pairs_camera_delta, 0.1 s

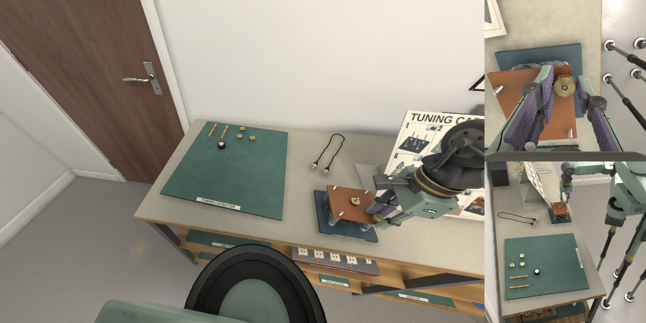R 351 141 409, 0 67 74, -28 71 -65, 27. Base. Camera 494, 0 -67 -74

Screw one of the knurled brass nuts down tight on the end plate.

position x=+0 y=+0 z=+0 rotation rx=+0.0 ry=-0.1 rz=+0.0 grip=-15 | base forward=+0 left=+0 turn_left=+0.0
